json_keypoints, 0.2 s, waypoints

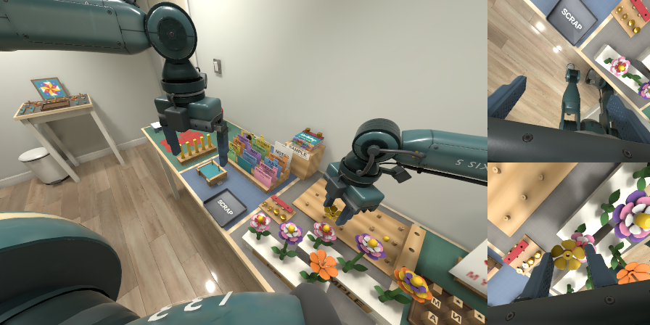R 420 -104 197, 1 -1 -100, -86 -50 -1, 42. L 353 222 341, 0 0 -100, 0 -100 0, 110. Base. Camera 110 29 549, 74 27 -62, 34 -94 0
{"right": {"points": [418.7, -103.3, 316.8, 446.9, -88.3, 196.9, 392.9, -119.7, 196.6]}, "left": {"points": [352.8, 222.0, 460.6, 353.0, 156.9, 340.6, 352.7, 286.9, 340.6]}, "base": [0.0, 0.0, 0.000]}

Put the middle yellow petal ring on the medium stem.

{"right": {"points": [307.9, -99.7, 327.0, 334.7, -85.1, 206.9, 281.5, -116.6, 207.1]}, "left": {"points": [352.8, 222.1, 460.3, 353.1, 157.1, 340.3, 352.8, 287.1, 340.3]}, "base": [-0.1, -0.2, 0.000]}
